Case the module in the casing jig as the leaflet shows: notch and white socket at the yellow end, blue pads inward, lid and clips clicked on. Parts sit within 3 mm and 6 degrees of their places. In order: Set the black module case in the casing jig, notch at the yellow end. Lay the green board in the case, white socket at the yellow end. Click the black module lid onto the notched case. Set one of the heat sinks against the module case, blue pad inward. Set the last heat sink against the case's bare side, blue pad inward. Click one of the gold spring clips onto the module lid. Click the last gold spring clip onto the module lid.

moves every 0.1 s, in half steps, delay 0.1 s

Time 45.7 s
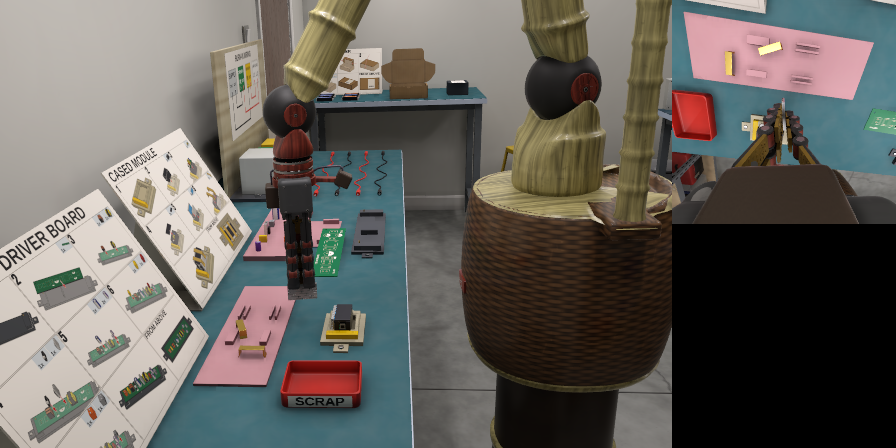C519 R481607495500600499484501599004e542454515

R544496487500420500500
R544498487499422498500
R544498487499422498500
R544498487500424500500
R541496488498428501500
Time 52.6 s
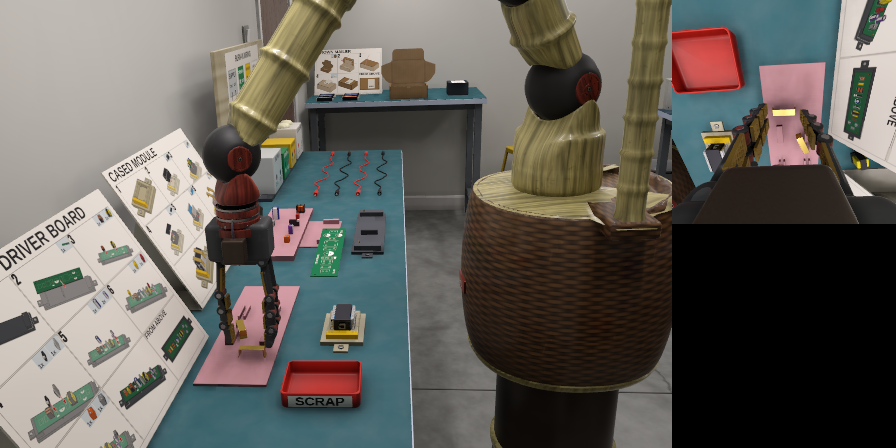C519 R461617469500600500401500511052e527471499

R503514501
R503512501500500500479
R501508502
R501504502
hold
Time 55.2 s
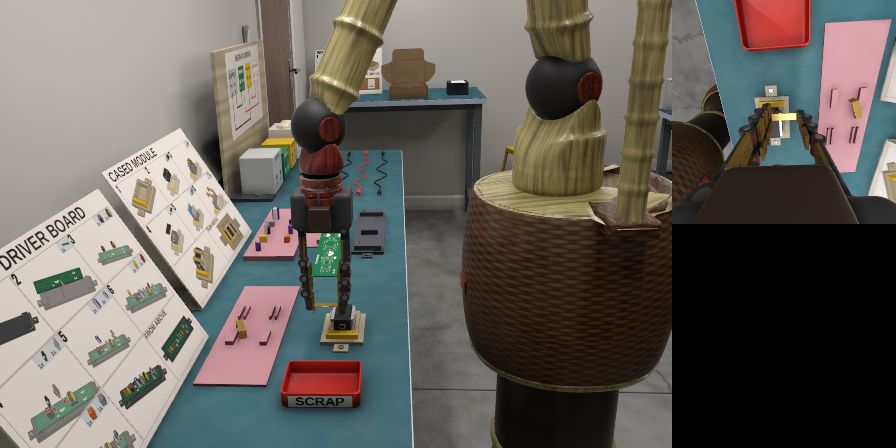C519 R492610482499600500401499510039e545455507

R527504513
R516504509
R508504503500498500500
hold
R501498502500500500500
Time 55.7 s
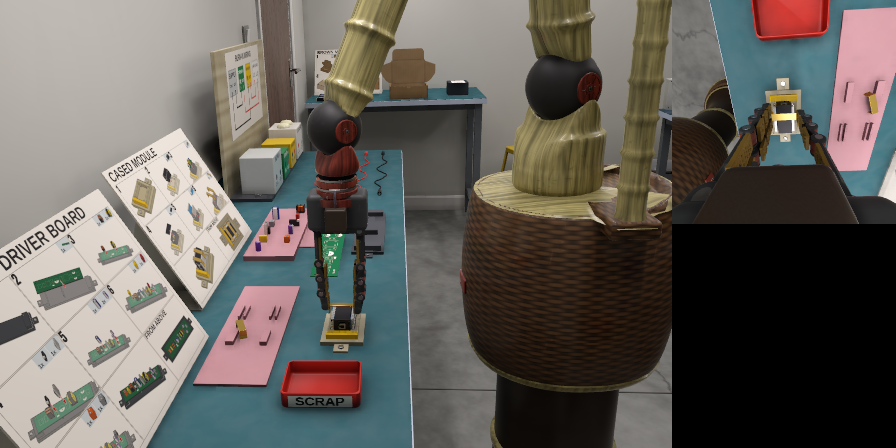C519 R497612484500600500400500509039e548454508

hold
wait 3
R503498501
R503502501
R503504501
R501506502
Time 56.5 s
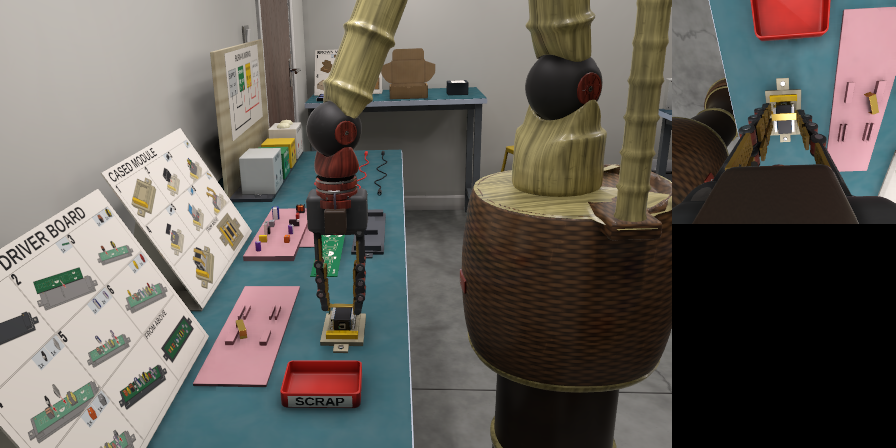C519 R497613484500600500400500510039e547454508

R501508502
R503512501
R503512501
R503512501
R503512503
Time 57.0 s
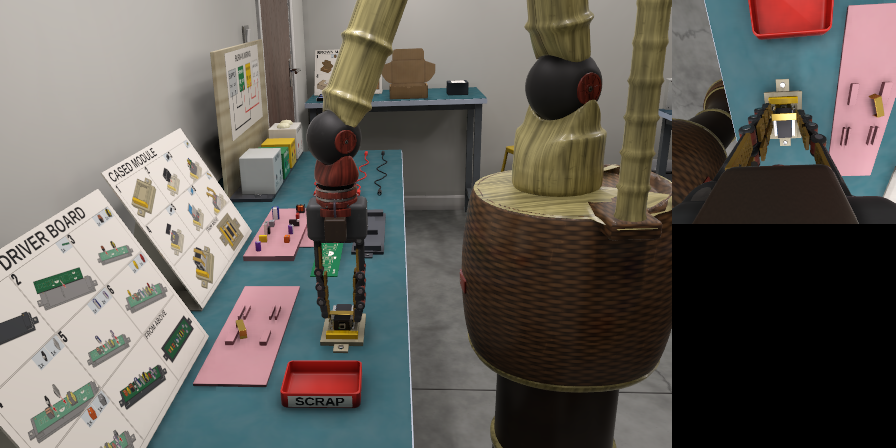C519 R497616484500600500400500510039e545456507

R501512504
R501516504
R503518501
R503518501
R501514502
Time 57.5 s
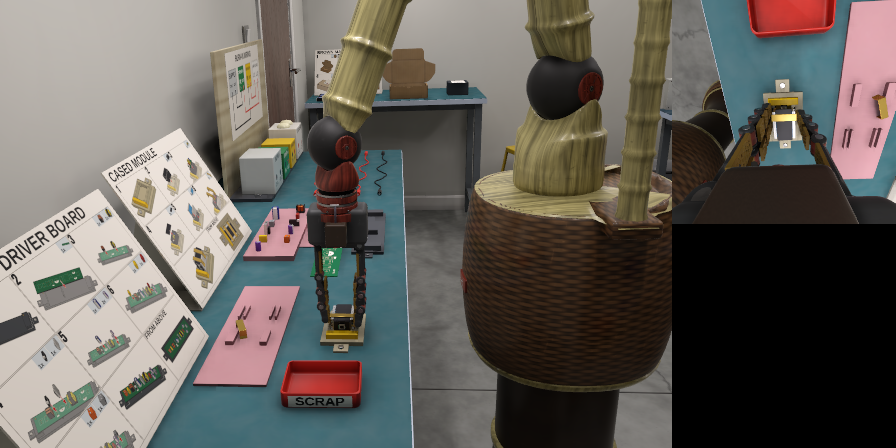C519 R497618484500600500400500510040e543458506

hold
hold
R501510502
R501506502
R501498502
R501492502
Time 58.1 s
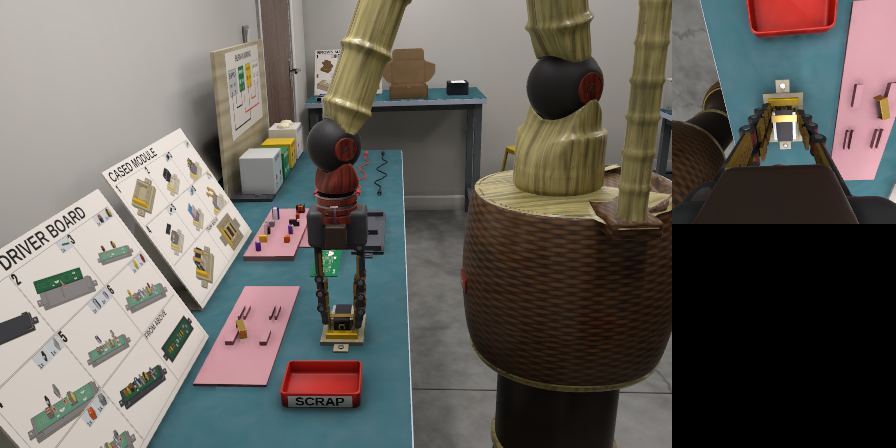C519 R497618484500600500400500510039e543458506

R501488502
R501486502
R501490502499500503500
hold
R501496502
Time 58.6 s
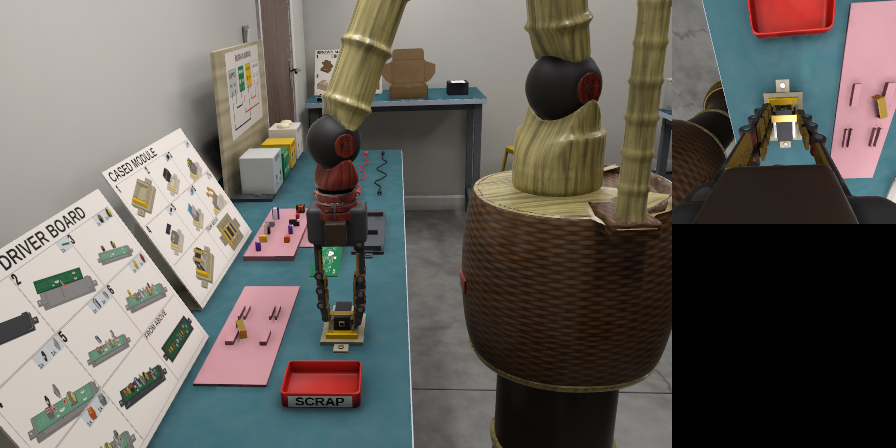C519 R497617484500600500400500510039e544457507

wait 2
R501498502
R501500502
R501504502
R501504502500500500513
hold
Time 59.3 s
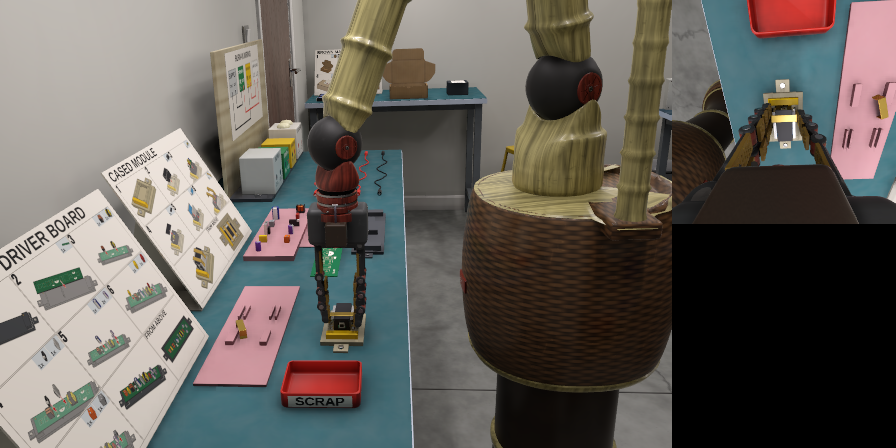C519 R497618484500600500400500510039e544458507

hold
hold
hold
hold
hold
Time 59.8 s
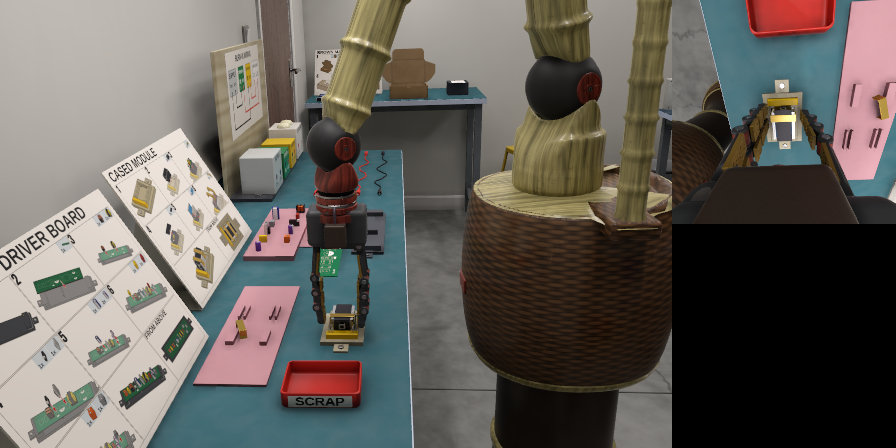C519 R496618484500600500400500510052e544458506

hold
R503492503
R503488501
R503478501
R501472502500502500500
R491472504500508500500
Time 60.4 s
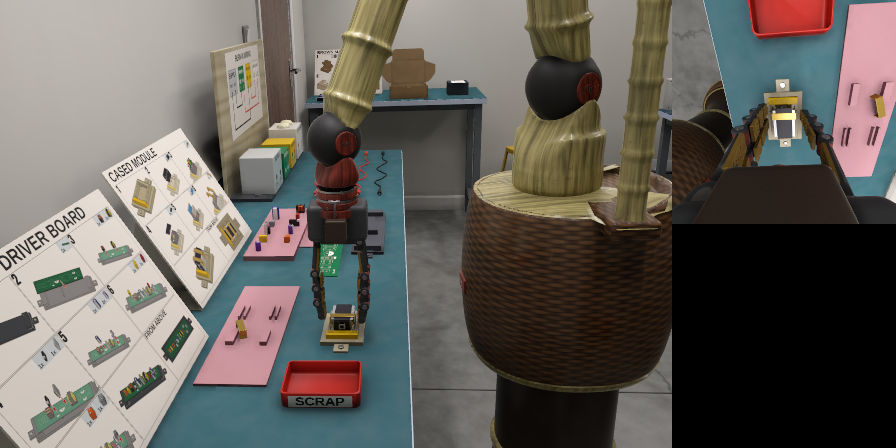C519 R497615484500600500400500510052e545457507

R480476504500516500500
R463484504500528500500
R451492506500540500500
R435496508500554500500
R421498507500564500500
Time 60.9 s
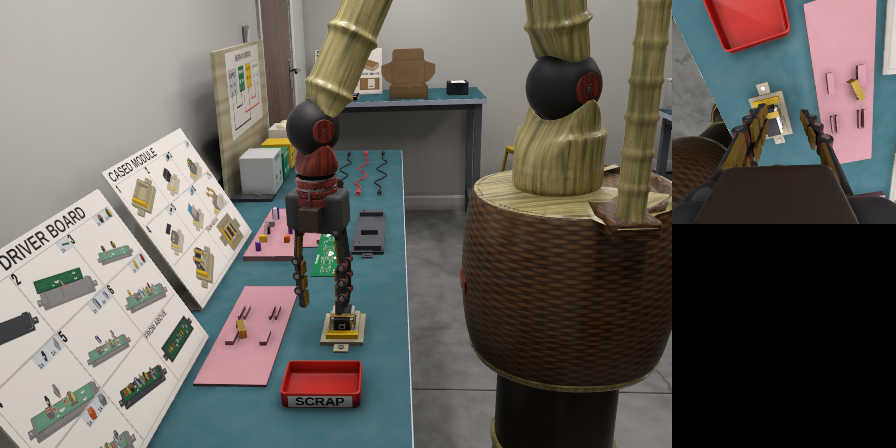C519 R487612485500600500406500534052e544456509

R409496510501572502500
R407498510501574502500
R414498510501570502500
R426502508500562500500
R440504506501550502500
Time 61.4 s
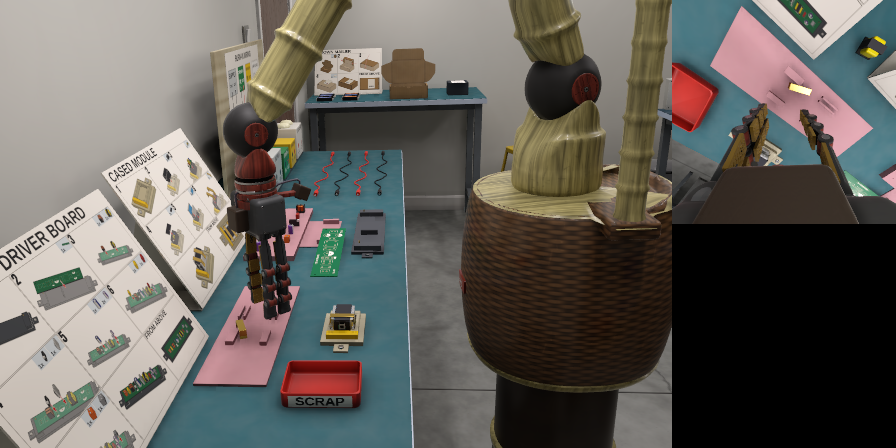C519 R464612487501600501446500584052e531463509

R455510505501540502500
R470512505499526503500
R484514504499514503500
R494508502
R501504502
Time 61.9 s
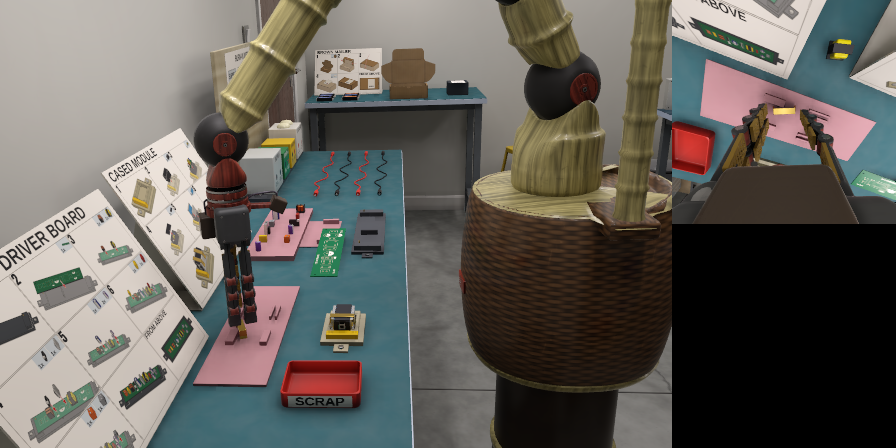C519 R454616488500600500471500596052e523470509

R503500501500500500500
hold
hold
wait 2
R501498502
R501502502
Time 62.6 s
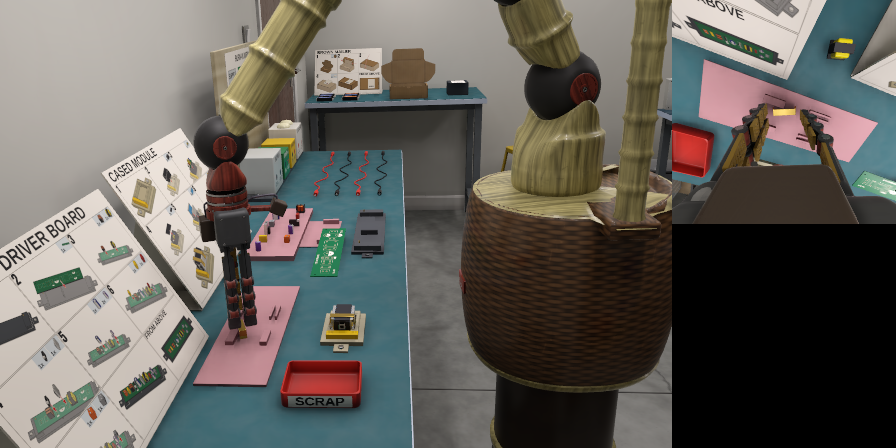C519 R454617488500600500471500596052e523471509

R501506504499498503500
R503510503
R503512501
R501512502500500500478
R501508502
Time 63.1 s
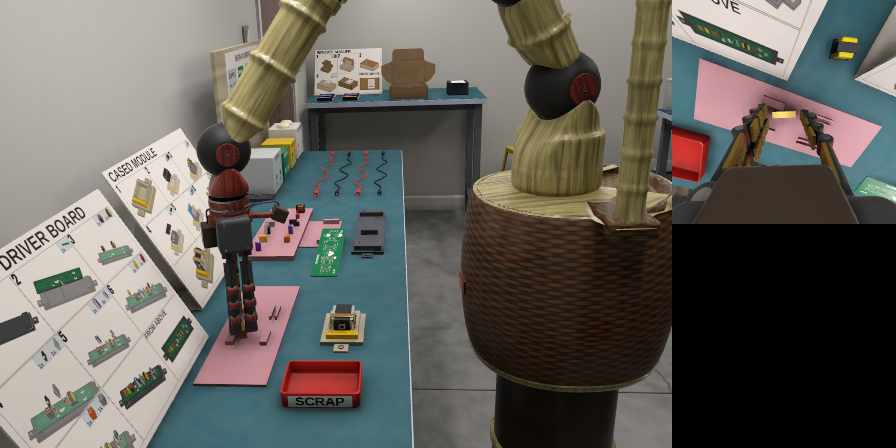C519 R454620488499600500470500595052e522473509

R503504501
R503500501
hold
hold
hold
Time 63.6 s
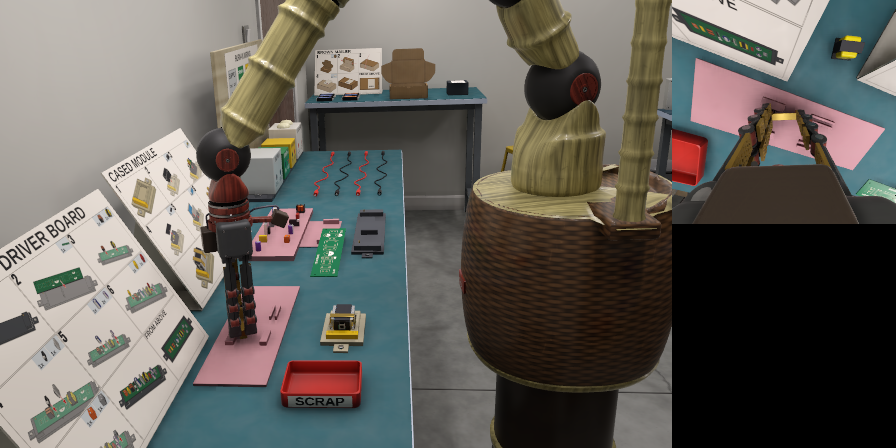C519 R454621488499600500470500595040e521473509

hold
hold
hold
R503492501
R503488501
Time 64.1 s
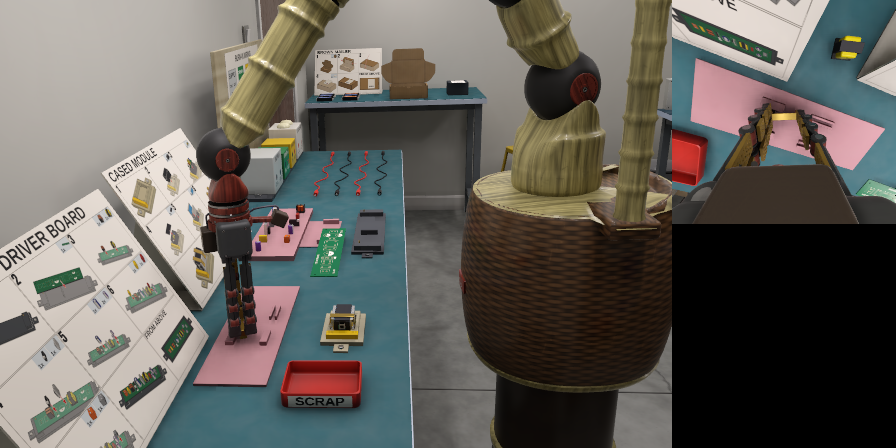C519 R454621488499600500470500595039e521473509

R503478503
R505472502500498500500
R514464503500490500500
R527460502500482500500
R541464506500472500500
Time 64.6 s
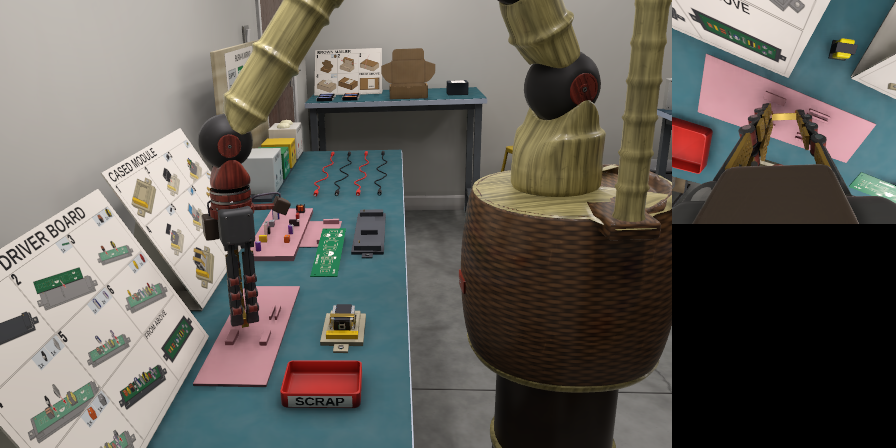C519 R455615488499600500466500594039e524470510

R552472507500460500500
R568482508500448500500
R581488509499440498500
R590494510499434498500
R592496509500430500500
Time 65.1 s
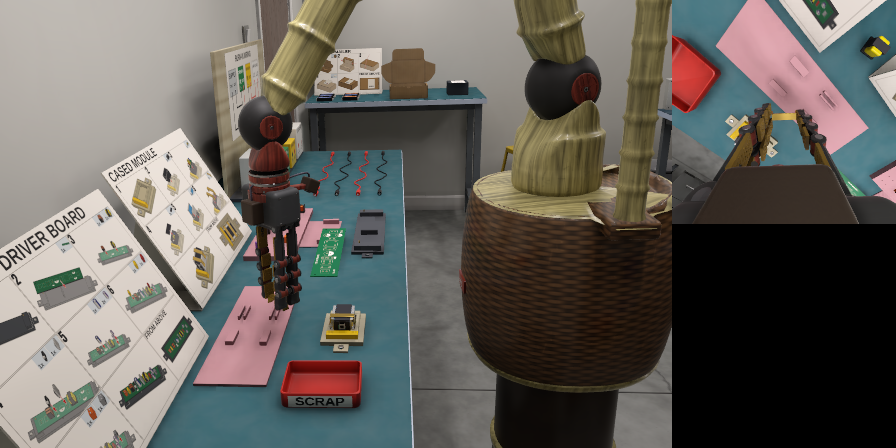C519 R472610489499600499428500570039e535460511

R590498510502434499500
R581496509501440497500
R568498508499450498500
R552498507499460498500
R539502506499470498500
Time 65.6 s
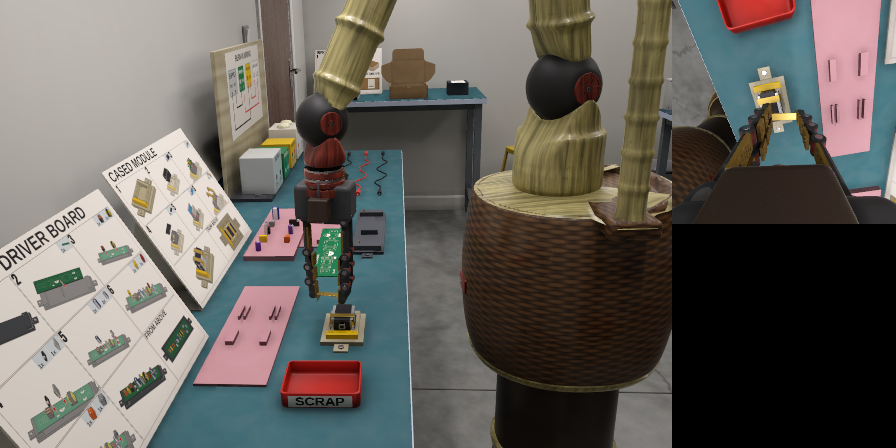C519 R493610491499600499402499522039e546453513

R525502503500480500500
R514504503
R505502502500498500500
hold
hold
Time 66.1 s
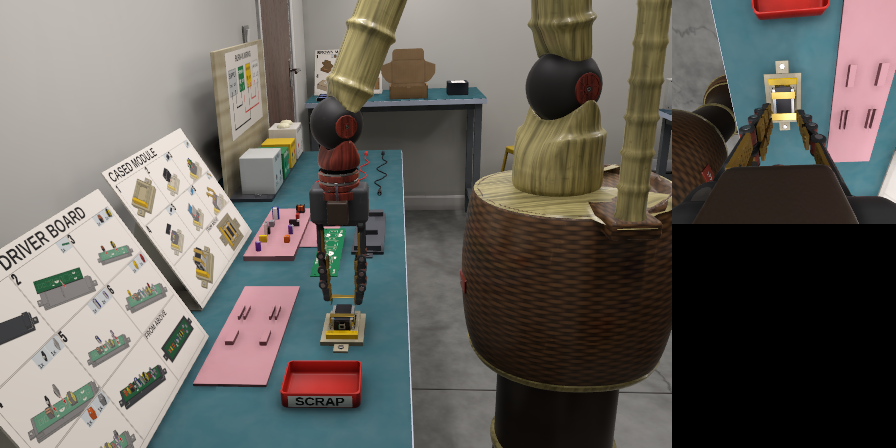C519 R497612491500600500400500510039e548453513

R503496501
hold
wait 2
R501498502
hold
R503502501
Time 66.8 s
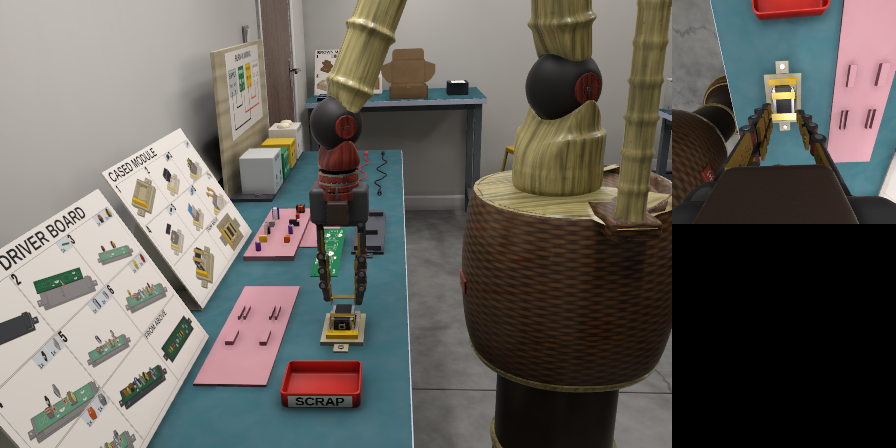C519 R497612491500600500400500510039e548453512

R503504501
R503508501
R501508502
R501512502
R503512501
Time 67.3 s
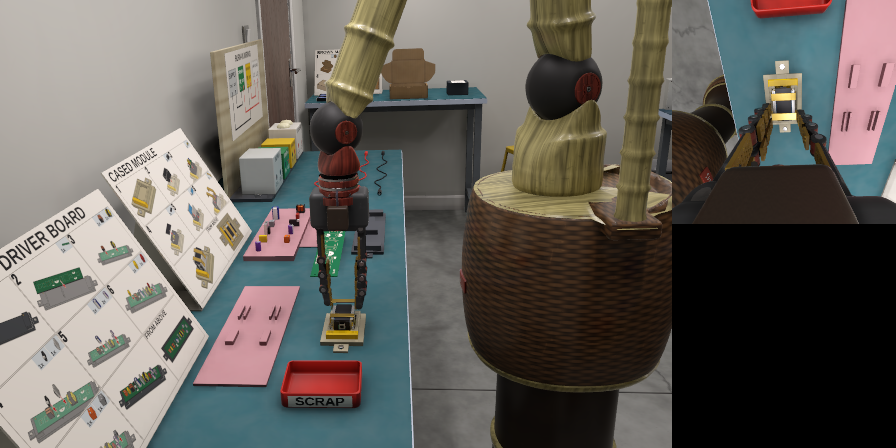C519 R497614491500600500400500510039e547454512

R503512503
R503512503
R503512503
R503516501
R503518501
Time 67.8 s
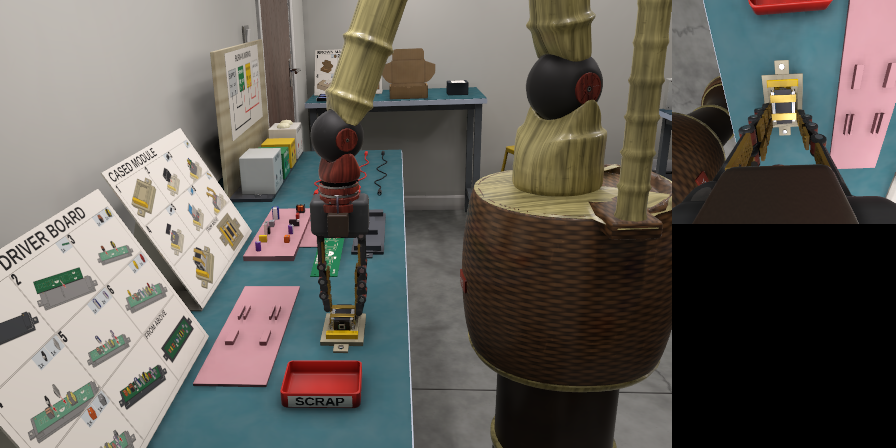C519 R497617491499600499400499510039e545456511

R503518503
R503514503500498500500
hold
hold
R503508503
R503504503
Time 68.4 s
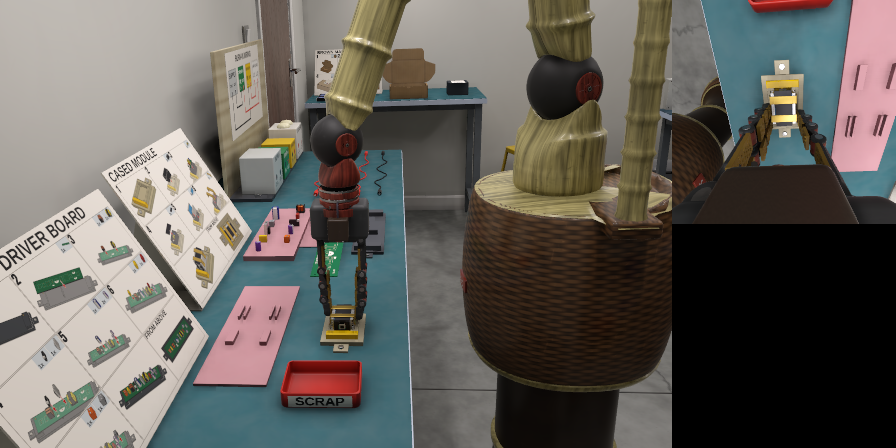C519 R497618491500600499400500509039e544457511

R503498503
R503492503
R503488503
R503488501
R503490501
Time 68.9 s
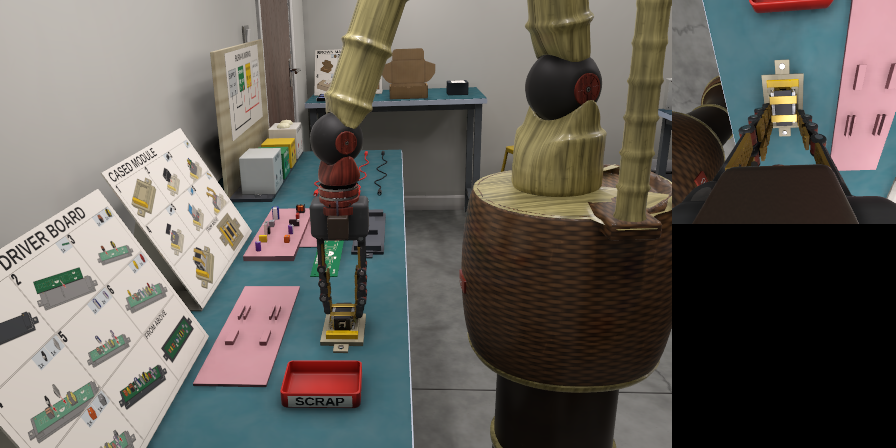C519 R497617491500600500400500509039e545456511

hold
R501496502
hold
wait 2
R503500501
R503502501
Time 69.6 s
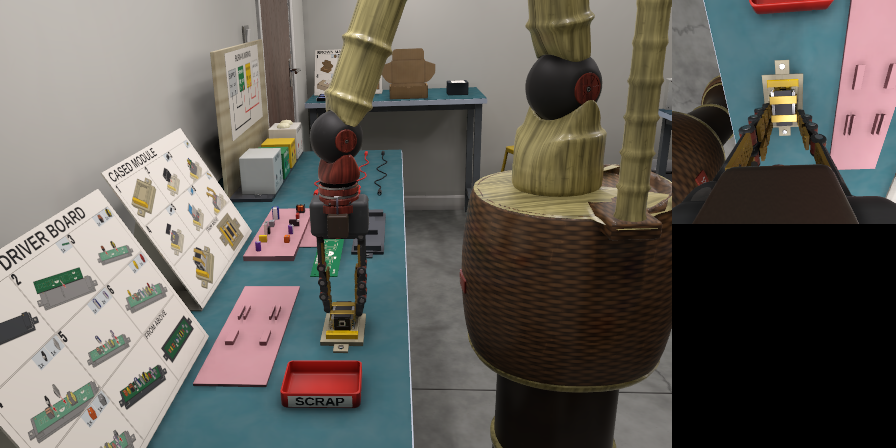C519 R497617491500600500400500509039e545456511

R501502502
R501502504500500500513
hold
hold
hold
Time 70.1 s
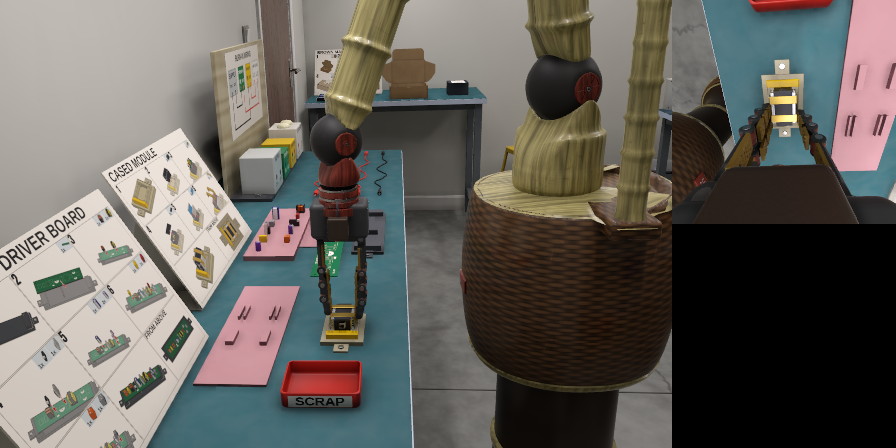C519 R497618491500600500400500509039e544457511

hold
hold
hold
hold
hold
hold
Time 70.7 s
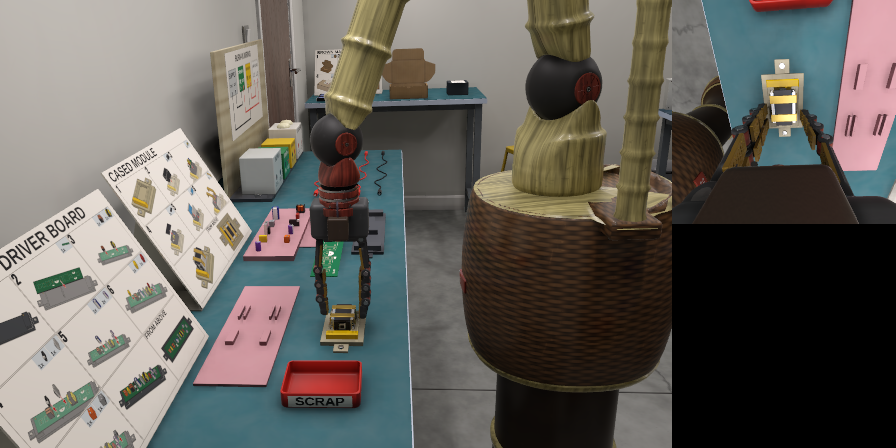C519 R497618491500600500400500509052e544457511

R503492501
R503484501
R503472501
R503462501500500500528
R501448502
R501438502
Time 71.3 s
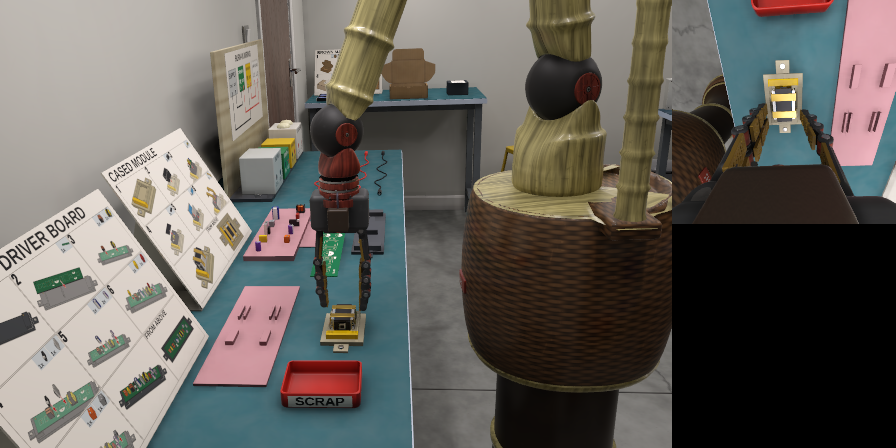C519 R498613491500600500400500509052e547454512

R498428501498500505500
R497424499495500510500
R492426497491500521500
R490434495489500528500
R485446495486500536500
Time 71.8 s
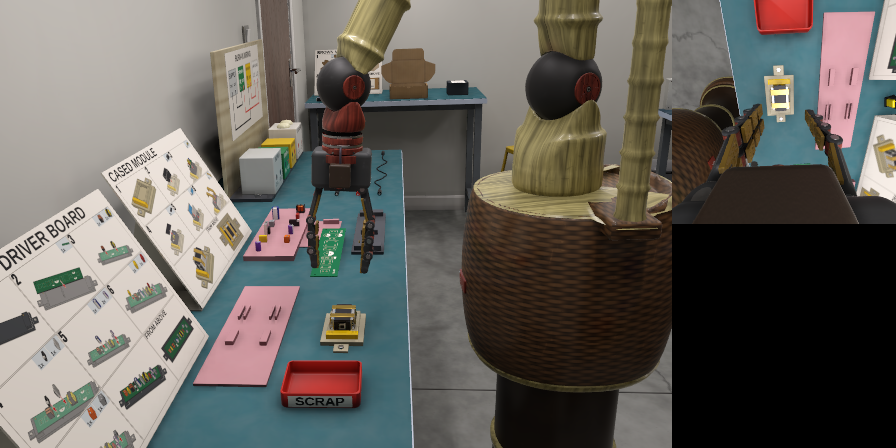C519 R496596491491600496401491509073e562443518

R481456495482500541500
R478470494480500547500e541488518
R478480494478500549500
R478490494480500548500
R483496494481500544500
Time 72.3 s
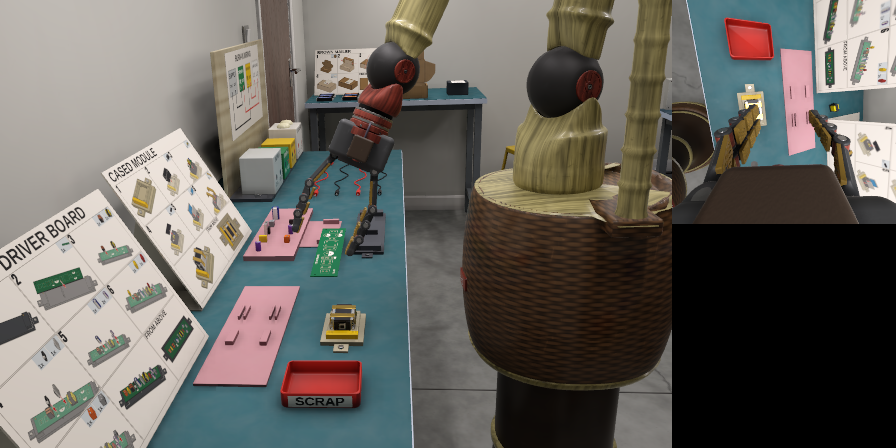C519 R490585488450584479413453514080e577440525

R485494495484500536500
R490496497488500528500
R494496500493500520500
R498496501494500513500
hold
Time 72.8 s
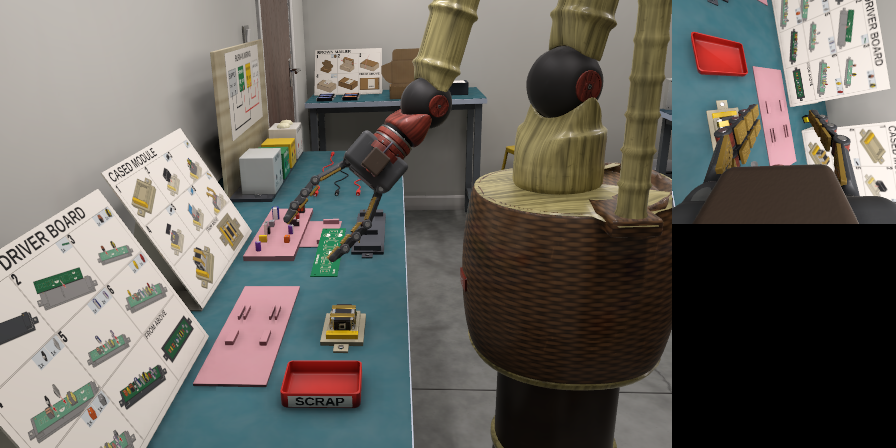C519 R487585487430566471429433521080e575445524

hold
hold
hold
hold
hold
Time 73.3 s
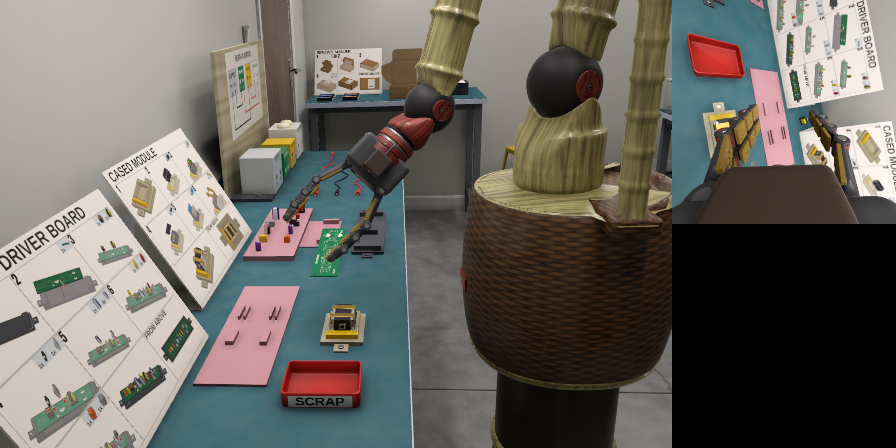C519 R487585487429564470430432521080e575445524

hold
hold
hold
hold
hold
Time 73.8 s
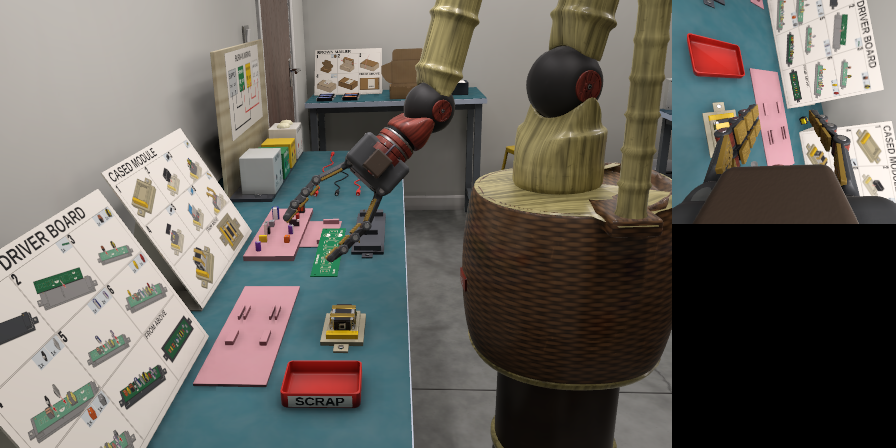C519 R487585487429564470430432521080e575445524

done
